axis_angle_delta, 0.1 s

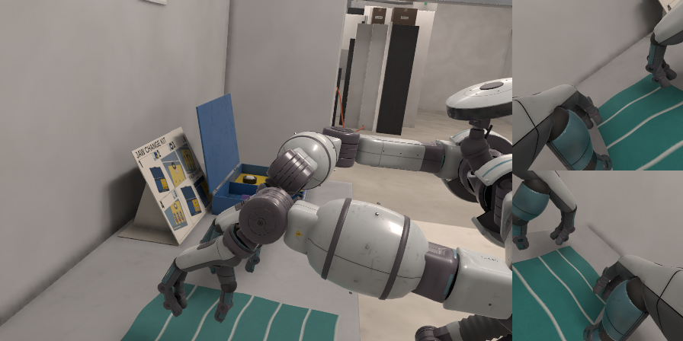R 763 427 93, 1 0 -100, 96 29 1, 60, tips 22 18 154, 34 98 155, 9 98 155. L 782 623 93, 1 0 -100, -100 7 -1, 60, tips 22 -17 153, 33 -98 154, 9 -98 154. Base. Camera 580 1383 598, 15 -95 -27, -98 -17 8

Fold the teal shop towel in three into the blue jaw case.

right position: 1.2 -0.3 -3.5; rotation: 0.42 0.78 -0.46 0.1; gripper: 6.0; thumb: 0.0 0.0 0.0; index: 0.0 0.1 0.0; middle: 0.0 -0.1 0.0
left position: 1.0 -0.3 -3.5; rotation: 0.03 0.13 0.99 0.5; gripper: 6.0; thumb: 0.0 0.0 0.1; index: 0.0 0.0 0.0; middle: 0.0 0.0 0.0
base: 0.0 0.0 0.0
